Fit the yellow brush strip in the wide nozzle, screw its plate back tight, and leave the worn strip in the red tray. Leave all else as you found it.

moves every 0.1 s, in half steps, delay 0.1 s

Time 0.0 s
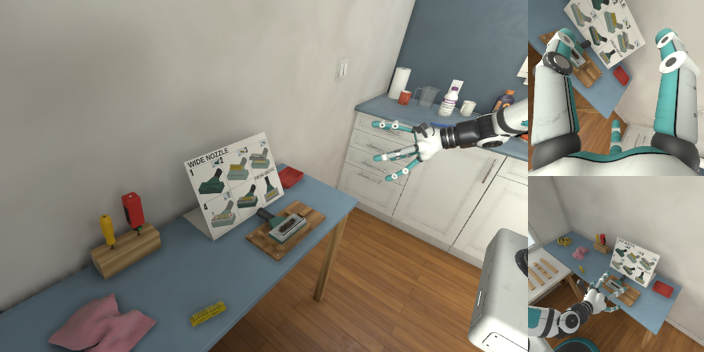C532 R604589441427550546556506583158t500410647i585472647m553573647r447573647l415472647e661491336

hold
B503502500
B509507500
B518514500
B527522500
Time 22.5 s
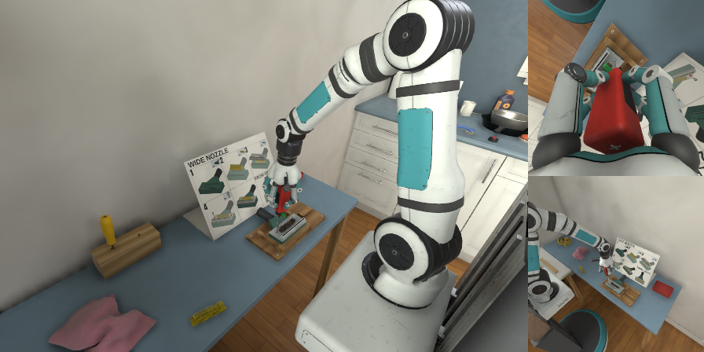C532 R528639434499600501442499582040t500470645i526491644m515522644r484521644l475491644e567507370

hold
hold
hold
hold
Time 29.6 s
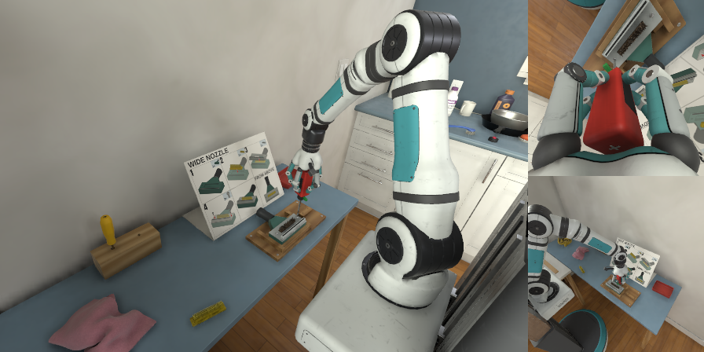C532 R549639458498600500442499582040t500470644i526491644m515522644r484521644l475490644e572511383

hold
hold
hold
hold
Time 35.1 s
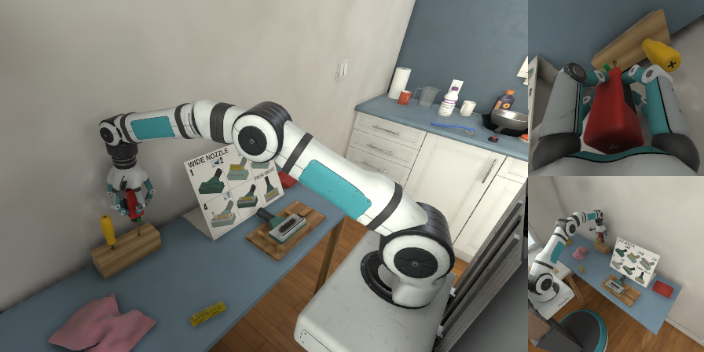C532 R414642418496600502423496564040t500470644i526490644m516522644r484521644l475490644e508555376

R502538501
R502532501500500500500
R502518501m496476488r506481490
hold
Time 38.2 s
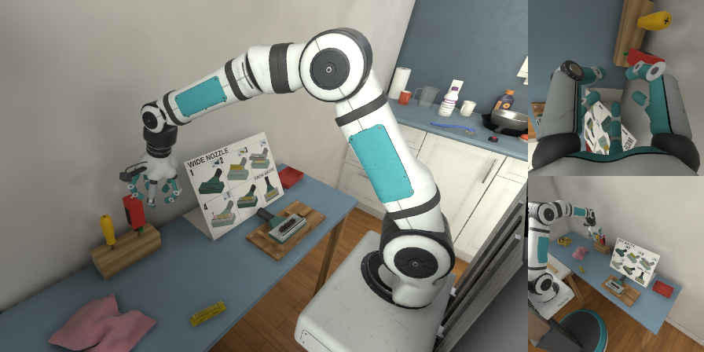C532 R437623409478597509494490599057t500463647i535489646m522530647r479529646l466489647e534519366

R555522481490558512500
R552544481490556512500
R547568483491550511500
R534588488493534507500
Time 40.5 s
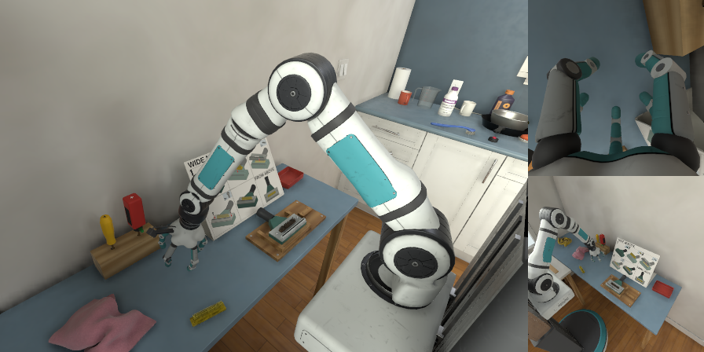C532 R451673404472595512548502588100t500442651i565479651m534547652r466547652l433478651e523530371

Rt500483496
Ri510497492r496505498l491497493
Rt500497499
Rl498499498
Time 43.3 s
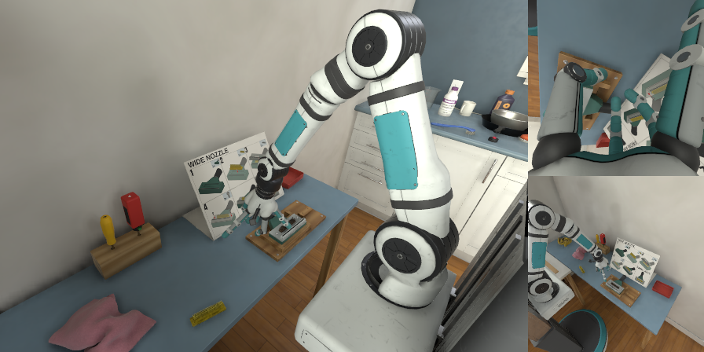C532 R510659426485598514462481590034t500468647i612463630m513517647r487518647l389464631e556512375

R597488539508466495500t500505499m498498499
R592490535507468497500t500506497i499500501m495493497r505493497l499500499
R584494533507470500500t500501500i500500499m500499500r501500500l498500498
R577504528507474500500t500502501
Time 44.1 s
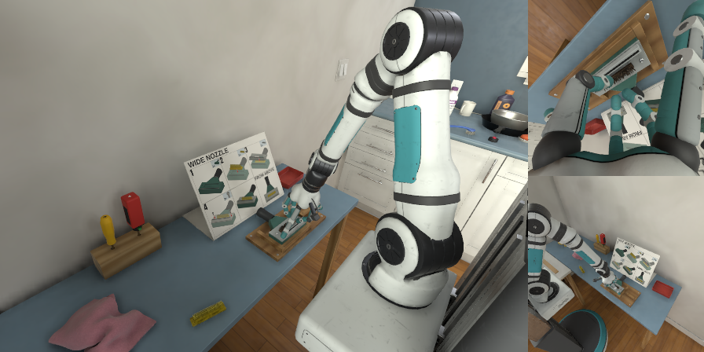C532 R544661440480597517428474565021t500480646i609465633m511514646r490515646l390464632e571511382

R503526499501498498500i504499496l497499497
R501510498t500497503i504499496r497504502
hold
hold
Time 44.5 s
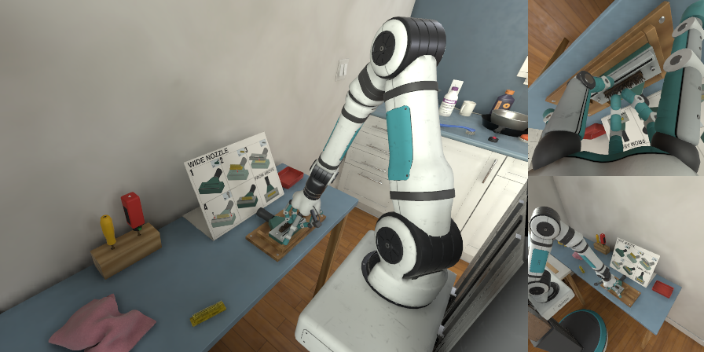C532 R545667440481597517427474563020t500481646i608465633m510514646r489514646l389464631e570514388

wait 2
Ri504498497
R500500500
R498500499i504499496
Ri503499497
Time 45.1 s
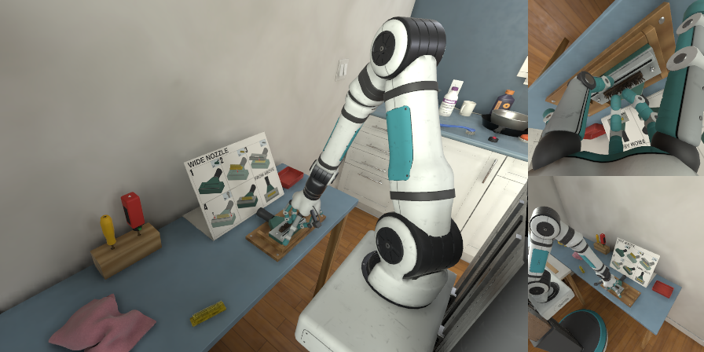C532 R545667440481597517427474563021t500481647i610464632m511515646r489515646l389464631e569514388

hold
hold
R502510497
R502522497500502500500
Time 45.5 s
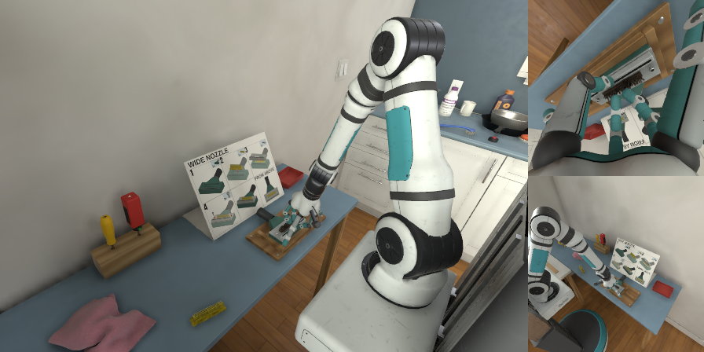C532 R545667440481597517427474563021t500481647i612463629m511515646r489515646l389464631e569514388

R501524498
R500518500t500502500m500499501r501499501
R501514498t500505500m498497501r503497501
R501512498t500505500m498496500r503496500
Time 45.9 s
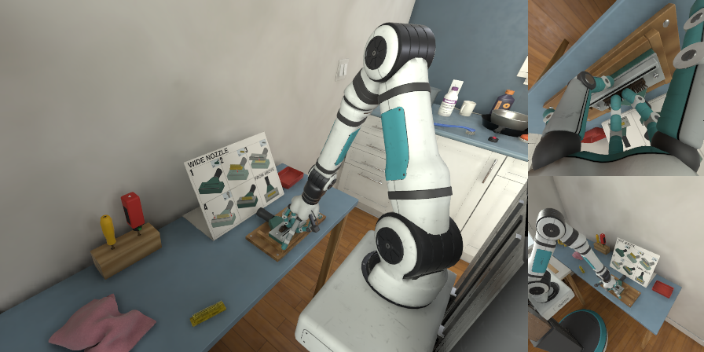C532 R544672440481597517427475564021t500482647i613463629m511515646r489515646l389464631e568517392

Rt500505500m497495500r504495500
Rt500502499m499499499r501498499
Rt500505497i499500501m497496497r503495497l499500499
R501502498t500510494i494502505m494492494r505492494l502501502
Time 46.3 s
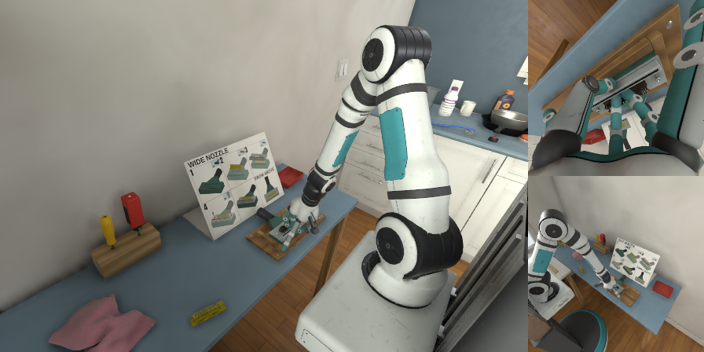C532 R545673440481597517427474564014t500486647i613463629m509512648r492512648l389464631e568518393

Rt500512492m493489493r507489492l505502505
Rt500511493i494502505l507502506
Ri494502505r506490494l507502506
Ri494502505m494491494l506502504
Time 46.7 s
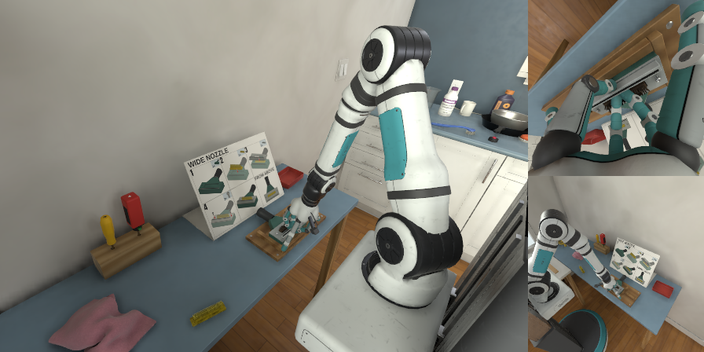C532 R544673440481597517427474564011t500488645i607465634m508511646r493511646l393466635e567518393

R501498498i494502504l504501503
R500490500i494502504l504501502
R498482499497500498500i494502504l505501503
R496480500493500496500t500511494i493502504l503501502
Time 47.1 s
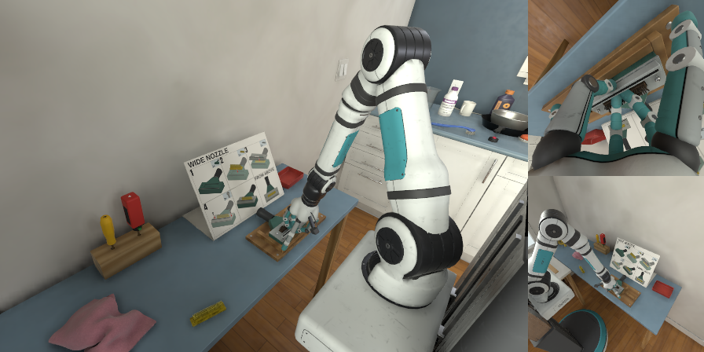C532 R544673440481597517427475564011t500487645i600467639m508511646r493511646l399467639e568518393

R496484500492500495500i493502504l504501503
R501488503492500490500
R503492502i496502502m495491495l501500501
R502494501498500496500i497501501l497499498
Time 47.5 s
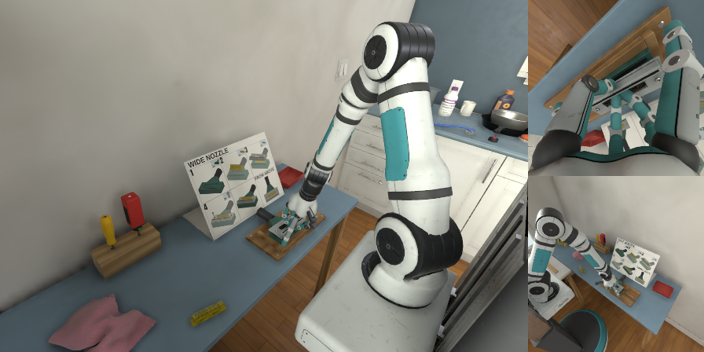C532 R544670440485598512426481565010t500487646i593470644m508511646r493511646l404469642e567516390

R503496499
hold
hold
hold
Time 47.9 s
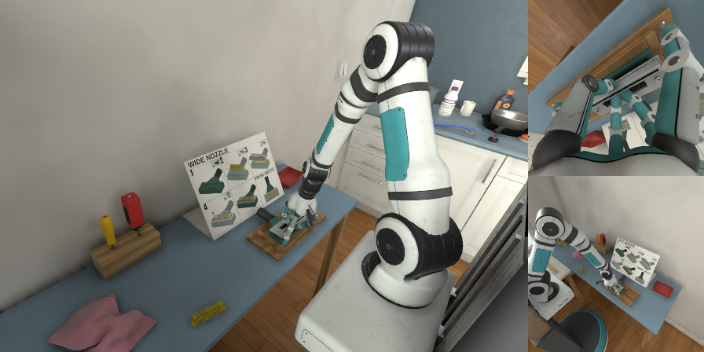C532 R544669440487599511426483565010t500487646i590471645m508511646r493511646l402468641e567516390

R502478501502500501500
R505460503503500502500
R521458519503500502500
R540470538503500502500
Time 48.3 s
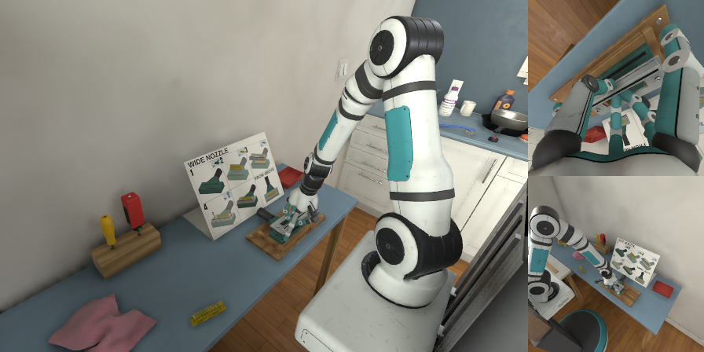C532 R545664441486598512426482565010t500487646i590471645m508511646r493511646l402468641e568514387

R560484558
R573496571i499500501r504491494
R580500578
R580498578
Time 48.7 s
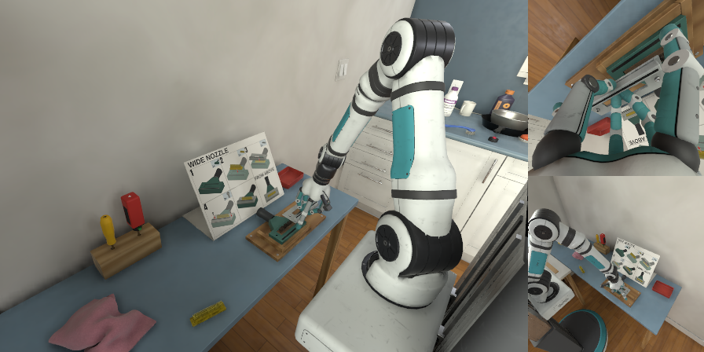C532 R558661454485598513426480565010t500487646i590471645m508511646r493510646l402468641e574514389

R580498578
R580498578
R580498578
R579498577
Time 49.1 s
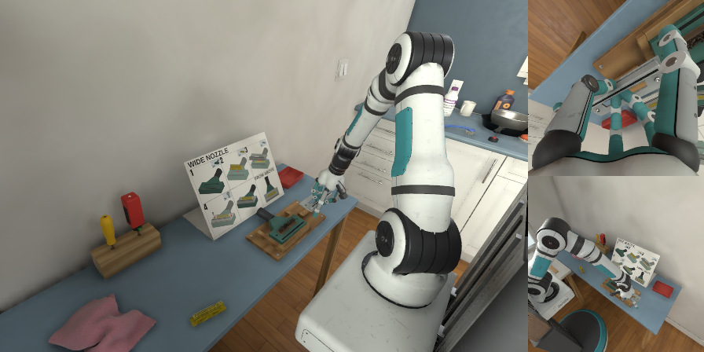C532 R575661471485598513426480565010t500487646i589471646m507511646r492510646l402468641e582520398

R580500575501500498500
R577502573t500512493m496491495r504491495
R566516564
R551534550
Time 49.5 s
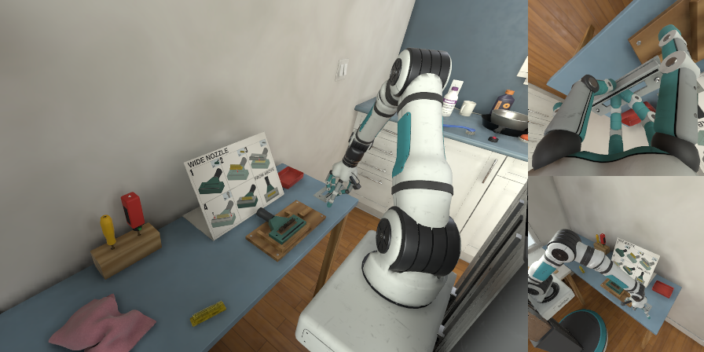C532 R591662488486598513426481565010t500487646i589471646m507511646r492510646l402468641e590528406

R531554529
R512564510
R503566499
R501558498
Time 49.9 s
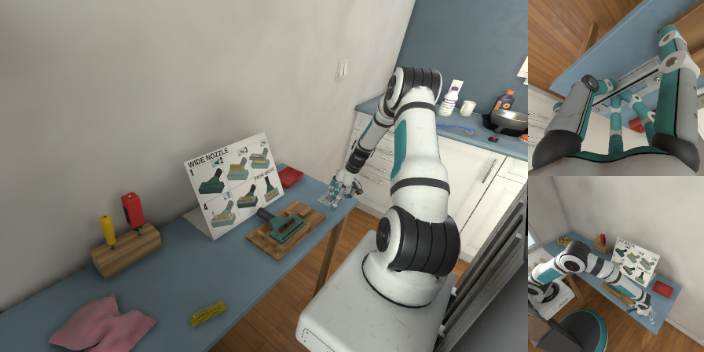C532 R597674493486598513426481565010t500487646i589471646m508510646r492510646l402468641e594538415

R501542498
R499526497t500509495m497493496r503493497
R499518497t500503498m499498499r501498499l499500500
R499512497t500499500m500501500r500501500
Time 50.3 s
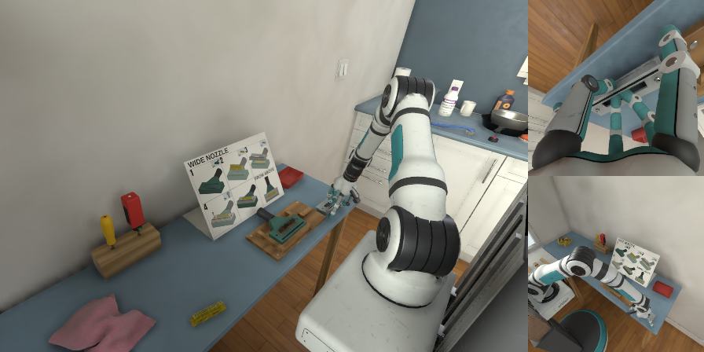C532 R597683493486598513426481565010t500487646i589471646m508511646r492510646l402468641e595544419

R499506497
Rm501501500r499501500
Rt500499500l501500501
Rt500497500m502502500r498502500
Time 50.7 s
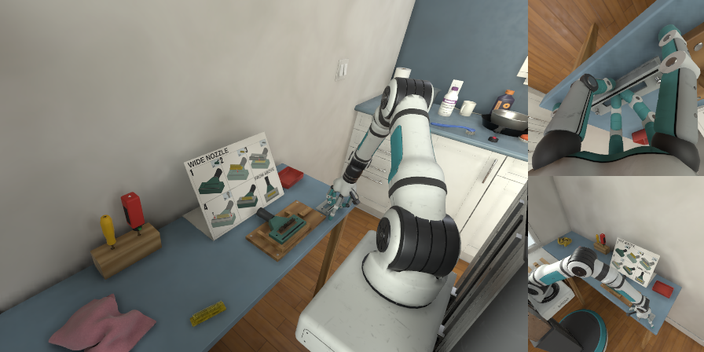C532 R597685493486598513426481565014t500485646i589471645m508512646r492512646l402468641e595546420

Rt500494500m503503499r497503499l501500501
Rt500494500
Rt500495500
R499496497
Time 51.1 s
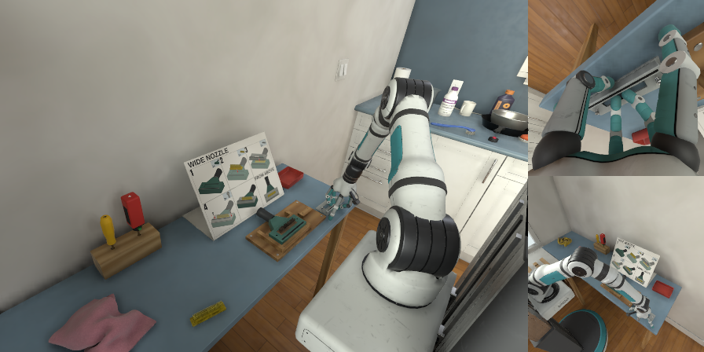C532 R597685493486598513426481565021t500481645i589471646m511515645r489515645l403468642e595546420

R499480497t500497501
R499456497t500499501l499500499
R499430497t500501501i509497495m500500501r500500501l494498495
R498412496i513496492m500501501r500501501l494498496
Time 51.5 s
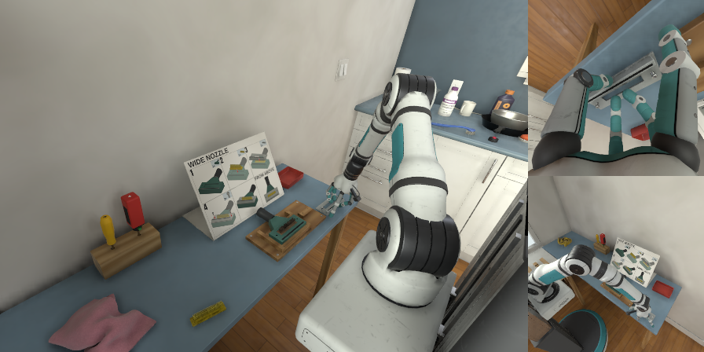C532 R597679493486598513426481565024t500479646i589471645m511515645r489515646l404468642e595543418

R480408483504502498500i517495489l488496491
R461416465505502496500i513496491m500501500r500501500
R436444444506502494500i510497492m501500500l494498495
R422470433507504493500i508498494l493498494
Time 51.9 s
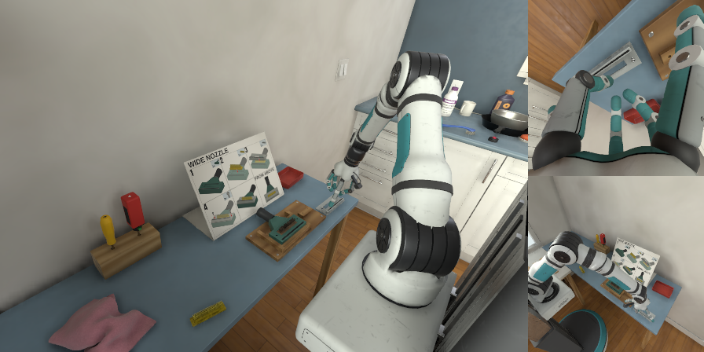C532 R591661489488598516427480565024t500480646i606465635m511516646r489516646l394465635e591529408

R413486427510504492500l493498494
R414488427509504494500i503499497
R415492426
R416492427502500501500
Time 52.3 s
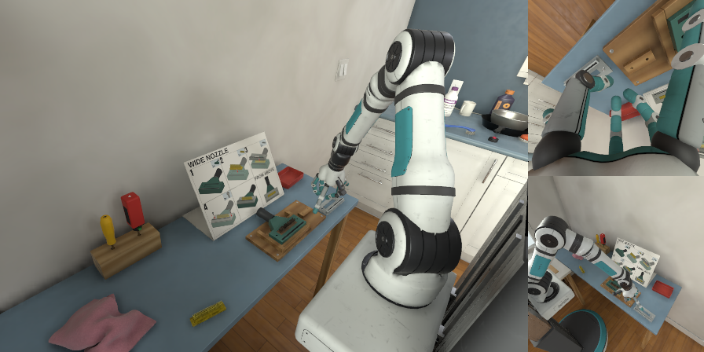C532 R573658474494597523428480566024t500480646i612464630m512516646r488516646l389464631e581519396

R415494429500498504500
R415496429496496507500
R415498429492496509500i501500500
R419500431491496511500
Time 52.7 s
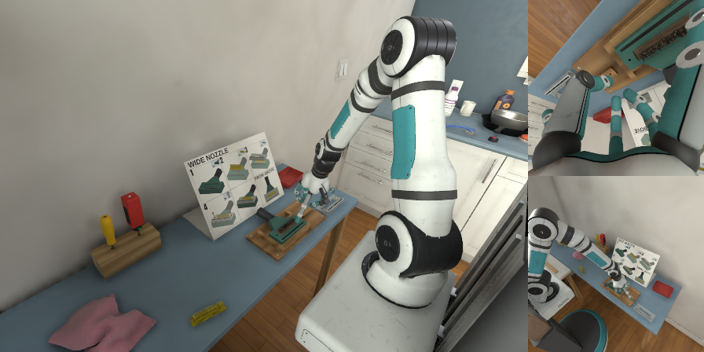C532 R555657458491597521427479565024t500480646i612464629m512516646r488516646l388464630e574514388

R426510438491496511500
R440522449493496510500
R463532469496496507500
R484538485
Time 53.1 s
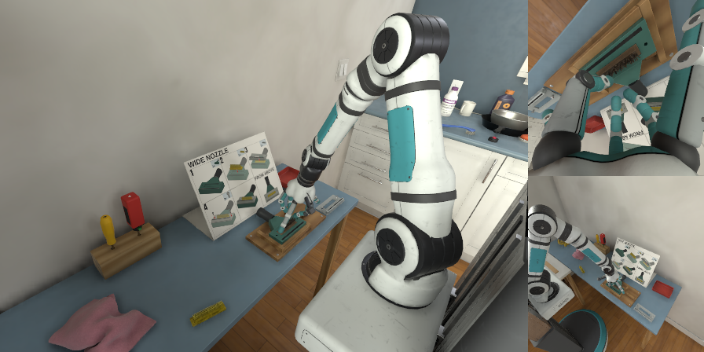C532 R540661446484597516427477564024t500480646i613464629m512516646r488516646l388464630e569513384

R496526495
R500510500
R502500501499500502500
hold
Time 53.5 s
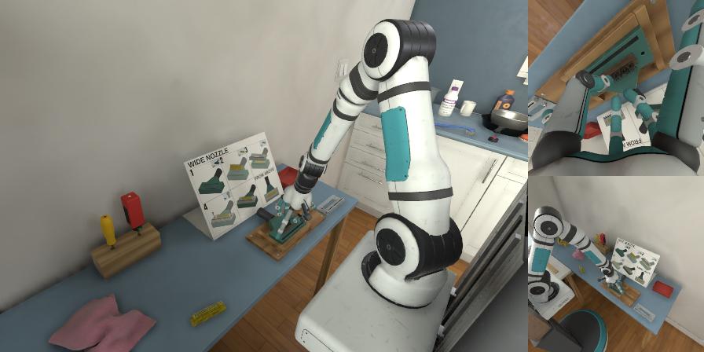C532 R539665445483597515427478564024t500480646i613464629m512516646r488516646l388464630e566515388

hold
R501510498
R501522498
R503526499
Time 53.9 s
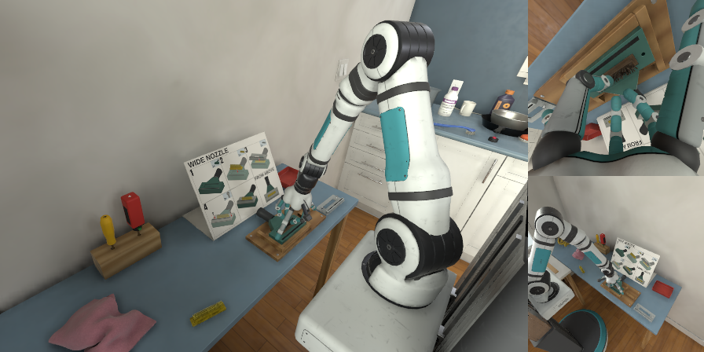C532 R539667445483597515427478564024t500480646i613464629m512516646r488516646l388464630e566516389

R503522499t500502500m499499500r500499500
R502518497t500505500m497497500r502496500
R501516498
Rt500505500m497497500r503496500
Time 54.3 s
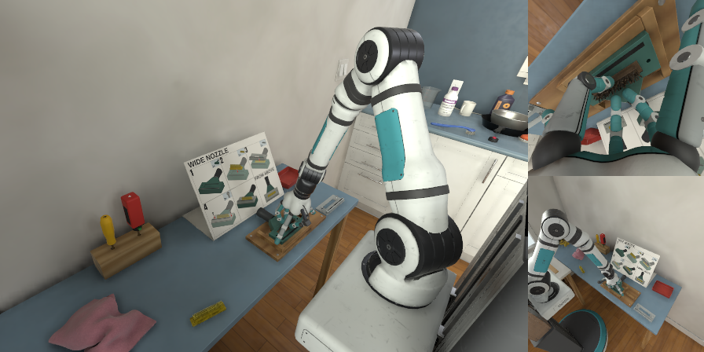C532 R539672445483597515427478564020t500483647i613464629m511515646r489515646l388464630e565519393

Rt500505500m497496500r503496500
Rt500499500r503496500
Rt500499500r500500499
Rt500505497i499500501m498497498r502497498l500500499
